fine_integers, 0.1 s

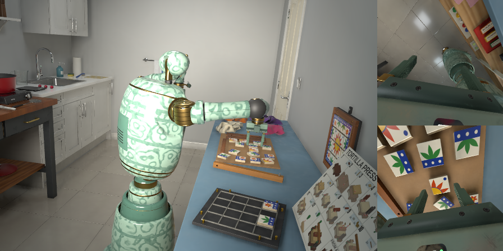R 570 -169 54, 0 0 -100, 80 -60 0, 66. L 320 340 166, 0 0 -100, 0 -100 0, 110. Base. Camera -489 -1419 569, 44 86 -26, 90 -44 7
57001,-16872,5449,28049,14097,34,6585,32006,33977,16569,-31409,-21,-21,11000,0,0,0

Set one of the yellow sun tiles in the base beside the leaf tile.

57001,-16882,4495,28054,14087,40,6585,32008,33973,16571,-31409,-20,-21,11000,1,7,3
